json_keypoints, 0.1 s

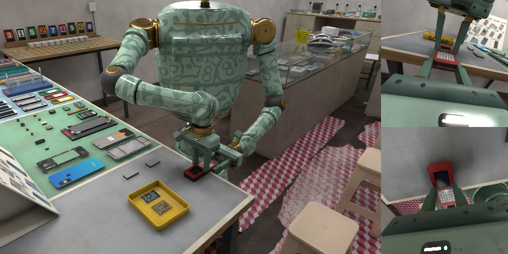R 482 -91 28, 0 0 -100, -81 -59 0, 38. L 459 -59 0, 58 -81 2, -81 -58 1, 50. Base. Camera 1198 -255 559, -87 16 -47, 17 99 1
{"right": {"points": [481.7, -91.2, 147.8, 505.5, -74.3, 27.8, 458.7, -108.3, 27.7]}, "left": {"points": [388.8, 38.7, -2.8, 430.5, -79.0, 0.1, 487.0, -38.5, -0.3]}, "base": [0.0, 0.0, 0.000]}

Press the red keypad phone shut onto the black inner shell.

{"right": {"points": [481.8, -91.7, 136.4, 505.0, -74.9, 16.3, 458.2, -108.8, 16.4]}, "left": {"points": [388.9, 38.6, -3.7, 434.3, -76.5, -0.3, 483.4, -41.2, -0.8]}}
